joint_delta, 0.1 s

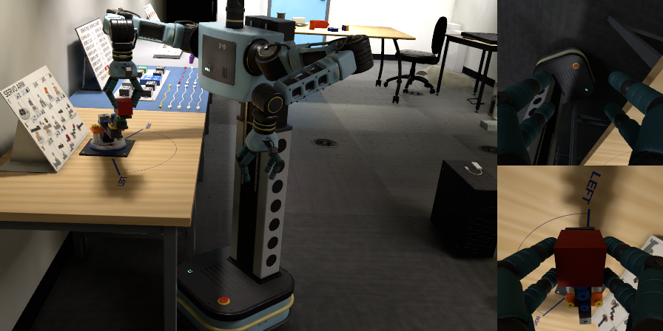R joints 102 22 -91 94 -79 92 -95, 452 -28 241, 0 0 -100, 97 -23 0, 39, tips 18 -27 131, 19 28 131, -19 27 131, -19 -28 131. L joints 52 114 -69 122 -74 72 -14, 283 440 135, -6 -16 -98, 94 -35 0, 54, tips 19 35 131, 19 -35 131, -19 -35 131, -19 35 131. Torso joints 701. Base. Camera 1132 1425 674, -59 -72 -37, -78 62 6

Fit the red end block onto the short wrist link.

R496499498501497497496485t500515496i500475492m500476492r500523492 Lt500499500i500500500m500500500r500500500 B500500500
